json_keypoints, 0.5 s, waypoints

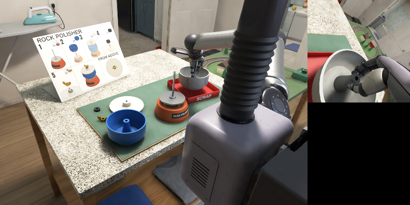R 536 -432 994, 0 0 -100, 37 -93 0, 14, tips 13 24 105, 20 51 106, 5 51 105, -9 36 47. Base. Camera -136 346 1471, 66 -53 -54, -61 -79 3
{"arm": {"points": [535.9, -431.9, 1113.8, 529.3, -415.8, 993.8, 541.8, -447.7, 993.8], "thumb": [12.5, 23.9, 104.5], "index": [19.9, 50.8, 105.8], "middle": [4.6, 50.8, 105.2], "ring": [-8.5, 35.8, 47.2]}, "base": [0.0, 0.0, 0.000]}

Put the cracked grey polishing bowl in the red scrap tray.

{"arm": {"points": [535.5, -431.7, 1079.8, 531.5, -421.9, 959.8, 539.0, -441.1, 959.7], "thumb": [14.5, 41.0, 99.4], "index": [18.0, 40.3, 102.0], "middle": [4.5, 43.5, 102.1], "ring": [-8.5, 35.1, 47.4]}, "base": [-0.1, 0.1, 0.000]}
